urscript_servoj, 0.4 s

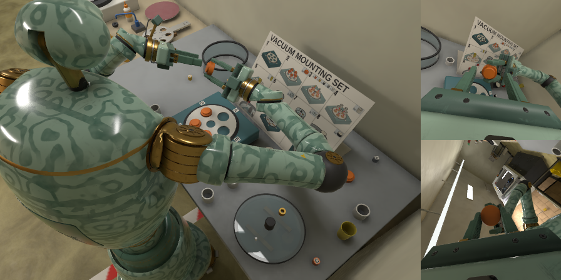R joints 63 67 -73 117 -2 42 2, 442 -122 253, 16 97 15, -63 22 -74, 40. L joints 61 18 -51 132 63 -83 78, 428 -77 286, 46 -81 -36, -70 -58 42, 62. Torso joints 295. Base. Camera -178 -450 842, 51 29 -81, 43 -90 -6
servoj([1.0936, 1.1748, -1.2661, 2.0348, -0.0404, 0.7331, 0.0400]) # right
rq_move(162) # right
servoj([1.0560, 0.3157, -0.8875, 2.3104, 1.1056, -1.4400, 1.3546]) # left
rq_move(112) # left
set_torso([0.295])
set_base([0.000, 0.000, 0.0000])

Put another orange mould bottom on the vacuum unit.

servoj([1.0933, 1.1762, -1.2659, 2.0341, -0.0414, 0.7358, 0.0391]) # right
rq_move(187) # right
servoj([0.9362, 0.3085, -0.8880, 2.2607, 1.0048, -1.2248, 1.1743]) # left
set_base([0.000, 0.000, -0.0003])
